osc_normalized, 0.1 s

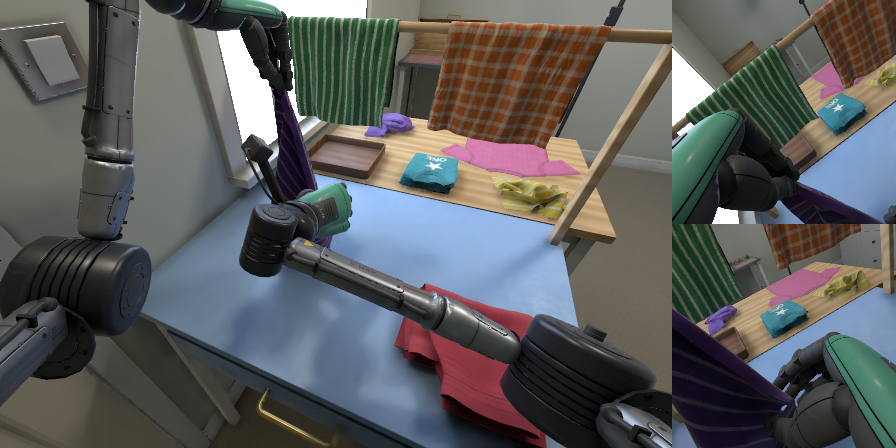R 590 94 972, 76 37 -53, 46 -89 5, 20, tips 15 28 124, 21 64 125, 4 61 125, -13 61 122, -27 65 109. L 633 138 1154, 21 -23 -95, -84 45 -30, 0, tips 11 -41 125, 20 -48 125, 4 -51 126, -12 -47 122, -27 -49 109. Base. Head 6 32. Camera 155 9 1282, 76 8 -64, 10 -100 -1

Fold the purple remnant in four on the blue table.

[0.000, 0.000, 0.000, 0.000, 0.000, 0.000, 0.72, 0.000, 0.006, 0.000, 0.000, -0.008, 0.000, 0.000, -0.010, 0.000, 0.000, -0.013, 0.000, 0.000, -0.010, 0.000, 0.000, 0.000, 0.000, 0.000, 0.000, 0.000, 1.00, 0.000, 0.000, 0.000, 0.000, 0.000, 0.000, 0.000, 0.000, 0.000, 0.000, 0.000, 0.000, 0.000, 0.000, 0.000, 0.000, 0.000, 0.000, 0.000, 0.000]
